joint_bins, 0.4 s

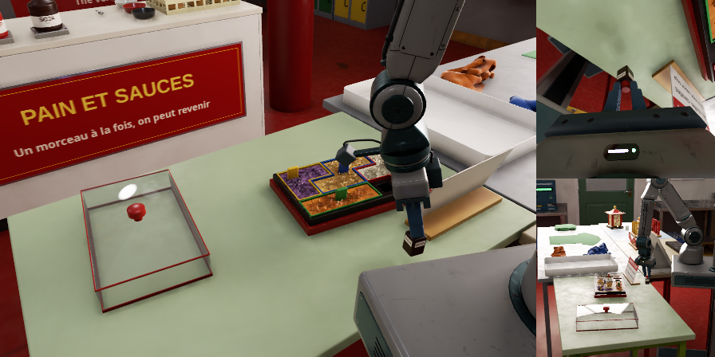R joints -10 29 14 144 -45 26 -2, 313 58 91, -10 -25 -96, 93 -37 0, 17. Torso joints 583. Base. Camera -152 379 536, 82 -14 -56, -19 -98 -2

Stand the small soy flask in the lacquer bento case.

165 113 150 92 163 173 62 1 128 128 128 128
